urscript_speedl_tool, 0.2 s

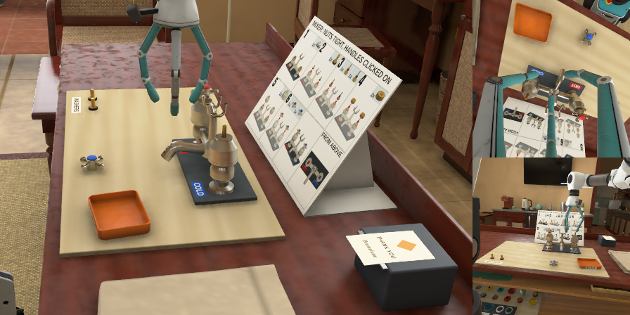R -88 441 1078, -1 100 0, -9 0 100, 65, tips 0 -39 200, 34 19 199, -34 19 200. Base. Camera 626, 3 45 89, 100 -6 0

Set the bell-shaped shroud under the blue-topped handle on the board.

speedl(in_tool([-0.209, -0.061, -0.020, -0.02, 0.00, 0.39]), a=5)
rq_move(160)
set_thumb([0.000, 0.000, 0.000])
set_index([0.000, 0.000, 0.000])
set_middle([0.000, 0.000, 0.000])
set_base([0.000, 0.000, 0.00])
